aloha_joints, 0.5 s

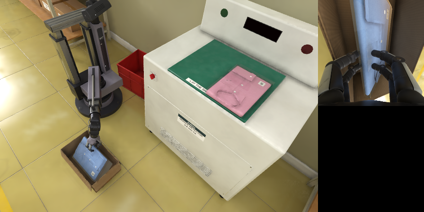R joints 33 32 44 -16 -80 57, 519 -380 158, 0 -33 -94, 4 -94 33, 23, tips 18 -31 145, 18 8 143, -18 8 143, -18 -30 146. Torso joints 60. Camera 1370 -555 1611, -43 46 -78, 70 71 4
[0.570, 0.032, 0.044, -0.281, -1.390, 0.987, 0.18, 0.018, -0.031, 0.145, 0.018, 0.008, 0.143, -0.018, 0.008, 0.143, -0.018, -0.030, 0.146, 0.060]

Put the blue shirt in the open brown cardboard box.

[0.619, 0.042, 0.054, -0.153, -1.459, 0.920, 0.09, 0.018, -0.010, 0.138, 0.018, -0.015, 0.131, -0.018, -0.014, 0.130, -0.018, 0.003, 0.134, 0.060]
